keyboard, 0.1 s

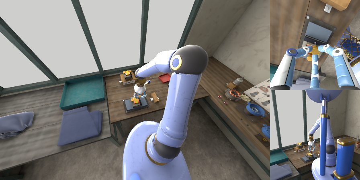R 38 641 434, 0 100 1, 13 1 -99, 19, tips 0 -17 146, 16 9 146, -16 9 147. Base. Camera 755, 0 79 61, 100 0 0

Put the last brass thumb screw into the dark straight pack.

> f2 x15
